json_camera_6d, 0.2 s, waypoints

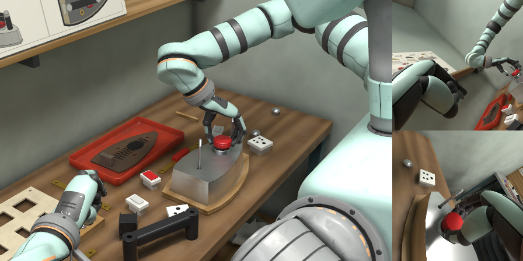R 55 20 1117, -3 86 50, 100 2 4, 31, tips 13 18 104, 20 61 105, 5 62 105. L -146 96 814, 17 6 98, -14 99 -4, 0, tips 18 -37 67, 15 -39 104, 5 -37 62. Base. Camera 650, 3 -87 -49
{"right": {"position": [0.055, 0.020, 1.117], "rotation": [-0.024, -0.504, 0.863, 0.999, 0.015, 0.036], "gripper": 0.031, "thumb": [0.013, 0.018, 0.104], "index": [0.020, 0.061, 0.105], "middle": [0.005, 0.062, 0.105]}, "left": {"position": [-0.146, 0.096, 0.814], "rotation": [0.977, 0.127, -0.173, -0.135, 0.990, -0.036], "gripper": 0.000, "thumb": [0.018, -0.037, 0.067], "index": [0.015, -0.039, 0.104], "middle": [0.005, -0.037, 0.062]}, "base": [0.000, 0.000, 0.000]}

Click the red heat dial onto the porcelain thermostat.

{"right": {"position": [0.055, 0.023, 1.119], "rotation": [-0.024, -0.505, 0.863, 0.999, 0.016, 0.037], "gripper": 0.016, "thumb": [0.015, 0.039, 0.098], "index": [0.018, 0.048, 0.102], "middle": [0.005, 0.052, 0.102]}, "left": {"position": [-0.146, 0.096, 0.815], "rotation": [0.977, 0.127, -0.173, -0.136, 0.990, -0.036], "gripper": 0.000, "thumb": [0.018, -0.037, 0.067], "index": [0.015, -0.039, 0.105], "middle": [0.005, -0.036, 0.062]}, "base": [0.000, 0.000, 0.000]}
